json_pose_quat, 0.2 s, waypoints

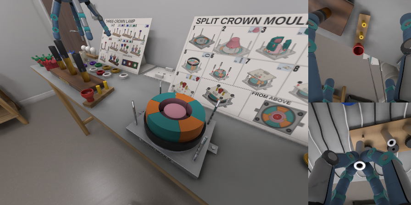R 133 -692 128, 0 1 -100, -98 -22 0, 9, tips 0 -11 122, 11 0 122, 0 11 123, -11 0 123. L 503 313 219, 0 -1 -100, 74 -67 0, 126, tips 0 73 123, 73 0 123, 0 -72 124, -73 0 123. Base. Head 11 38. Camera 161 17 250, 77 16 -62, 20 -98 0
{"right": {"position": [0.133, -0.692, 0.128], "rotation": [0.001, -0.780, 0.625, 0.003], "gripper": 0.009, "thumb": [0.000, -0.011, 0.122], "index": [0.011, 0.000, 0.122], "middle": [0.000, 0.011, 0.123], "ring": [-0.011, 0.000, 0.123]}, "left": {"position": [0.503, 0.313, 0.219], "rotation": [0.002, 0.914, 0.407, -0.003], "gripper": 0.126, "thumb": [0.000, 0.073, 0.123], "index": [0.073, 0.000, 0.123], "middle": [0.000, -0.072, 0.124], "ring": [-0.073, 0.000, 0.123]}, "base": [0.000, 0.000, 0.000], "head": [0.200, 0.667]}

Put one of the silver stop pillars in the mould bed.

{"right": {"position": [0.174, -0.640, 0.191], "rotation": [0.001, -0.754, 0.657, 0.002], "gripper": 0.000, "thumb": [0.000, 0.009, 0.109], "index": [-0.018, 0.000, 0.101], "middle": [0.000, -0.018, 0.100], "ring": [0.018, 0.000, 0.100]}, "left": {"position": [0.504, 0.314, 0.220], "gripper": 0.125, "index": [0.072, 0.000, 0.123], "middle": [0.000, -0.073, 0.123]}, "base": [0.001, 0.000, 0.000], "head": [0.192, 0.666]}
